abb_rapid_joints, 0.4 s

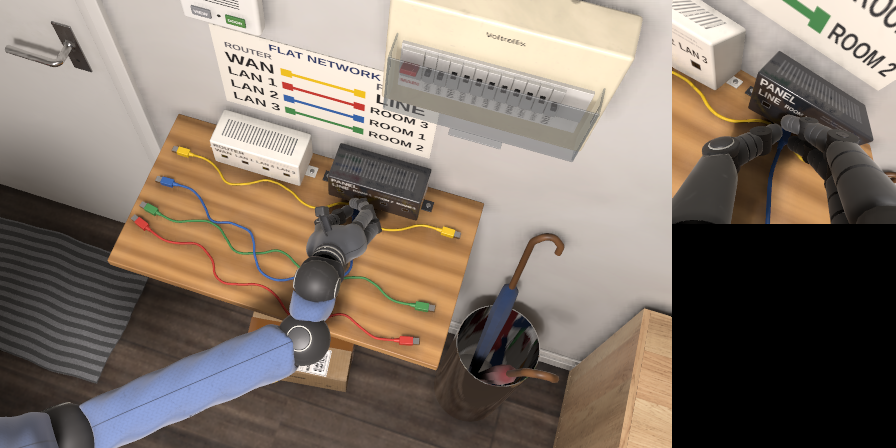R joints 14 4 67 94 -53 -53 68, 668 -795 55, 77 -25 -59, -3 -93 35, 2, tips 0 -14 177, 15 5 176, -15 15 178. Torso joints 922. Base. Camera 34 -766 1432, 40 0 -91, 0 -100 0
MoveAbsJ [14.2,4.3,67.3,93.6,-53.3,-53.2,67.9], vmax, fine, tool0;
g_MoveTo 1.5;
Set_thumb [0.0,-13.7,176.7];
Set_index [15.2,5.4,175.9];
Set_middle [-15.2,15.3,178.3];
Set_torso [921.8];
Set_base [0.0,0.0,0.0];

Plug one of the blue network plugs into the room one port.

MoveAbsJ [15.1,4.7,66.9,92.7,-52.2,-54.2,67.0], vmax, fine, tool0;
g_MoveTo 0.0;
Set_thumb [0.0,-8.2,174.4];
Set_index [15.2,5.7,176.0];
Set_middle [-15.2,6.3,175.3];
Set_base [-0.1,0.3,0.0];
